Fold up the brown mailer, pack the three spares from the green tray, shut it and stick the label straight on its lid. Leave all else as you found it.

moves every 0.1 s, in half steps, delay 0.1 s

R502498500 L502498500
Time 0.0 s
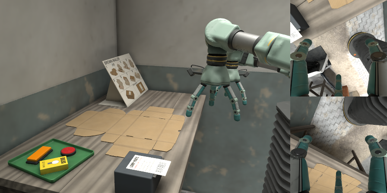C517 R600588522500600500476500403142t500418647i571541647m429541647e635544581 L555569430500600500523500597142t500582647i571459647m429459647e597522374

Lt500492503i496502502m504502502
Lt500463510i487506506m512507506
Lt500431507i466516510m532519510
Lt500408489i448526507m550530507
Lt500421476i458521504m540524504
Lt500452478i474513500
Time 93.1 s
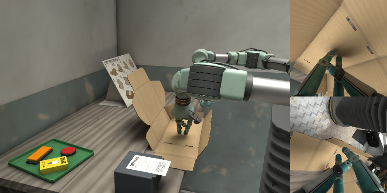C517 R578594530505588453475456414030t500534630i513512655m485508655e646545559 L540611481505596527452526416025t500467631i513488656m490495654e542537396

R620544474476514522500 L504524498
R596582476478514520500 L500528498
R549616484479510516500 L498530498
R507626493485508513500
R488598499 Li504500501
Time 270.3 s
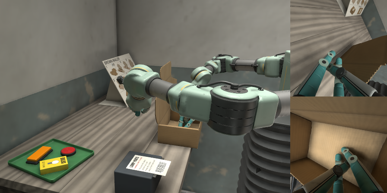C517 R544612500463586465549550572027t500534630i512510655m487507654e607554578 L496578463498562579521423560030t500466629i512488655m485492655e547545366

Ri496513499m494508502 L575500464500504498500
Ri501516500 L578502471500504496500
L579504481
Ri501517500 L578504500500502496500
Rm492507503 L577504514e514494477
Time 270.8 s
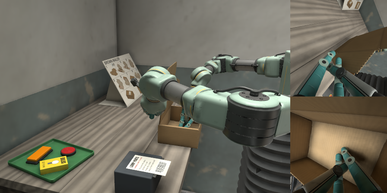C517 R545612500464586464549550572026t500534630i512510655m488507654e607554578 L510578457501562579521423560029t500466629i512488655m487492655e553545355

Ri501518500 L571502534500500500500m497501501e502488498
Rm490508503 L562498551500494506500m495501501
Ri502518499 L553496562499486514500m493502501
Ri502518499m490508502 L546494568498478520500m494503501
Ri503518499m487509503 L544494569496472524500m492503501
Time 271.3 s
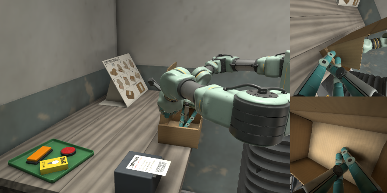C517 R544612500463586464548550572026t500534630i511511655m489507655e607554578 L524579463497562578521424561027t500466629i512488655m489491655e554543353

Ri503518499 L546498566496472524500m493503501
Ri504518498m486509503 L542500565494470525500i500501500m497501500
L518500567492468525500i499505499m501499500
Ri504517498m485509502 L488498567492466525500m503498500
Ri503516498 L459498566494470521500i500505499
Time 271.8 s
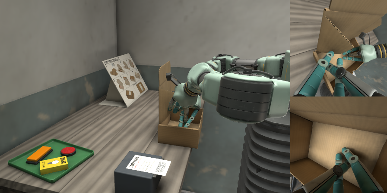C517 R544611500463586465548550572028t500534630i512513654m487507655e606554578 L531579475472563572520430569033t500466629i513484656m482493656e549536363

Rm484510503 L451500556495478516500i501504500
Rm485510503 L461500537497486508500i501504500
Ri502515501m486510503 Li501504500
Ri502514502m485511503 Li502502501
Ri502513503m486510503 L498498500500500502500i503502501
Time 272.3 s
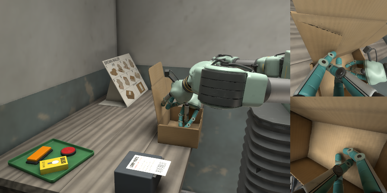C517 R544612500464586464549550571029t500534630i513515652m487506654e606554578 L524579485456562565516434574028t500466629i510489654m485492656e544535377

Ri502513503 Li505500501
Ri502512503m486510503 Li504501501
Ri503512503m487511503 Li505500501
Ri503511503m487511503 L515498487502504498500i506499502
Ri504511502m487512503 L534494469503510494500e512498457
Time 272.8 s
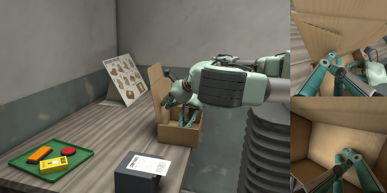C517 R544612500463586465549550572030t500534630i511514653m484507655e606554578 L524579485455562565517435574027t500466629i510490655m485492656e544535378

Ri503510502 L544494448507520487500e524504426
Ri505510502 L541494436508530479500i506497501e534502405
Rm489513503 L516496432510534475500i504497501e538512404
Ri508511502 L487494435510534473500i502498500e535522419
L467492437510530475500i501498500e531534433
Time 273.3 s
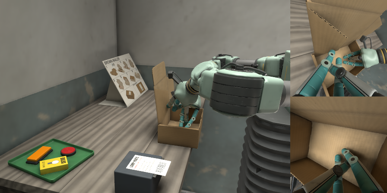C517 R544611500463586465549550571030t500534630i509513655m483507655e607554578 L531579476470563572520430569031t500466629i515489656m485492656e549536364

Ri509510502m488513502 L470492432508522481500i501498500e531536439
L484494423505514490500i502498500e537528435
Ri510510502 L499496416i498500499
Ri508508502 L503496419i497501499
Ri511509502m489513502 L505498445
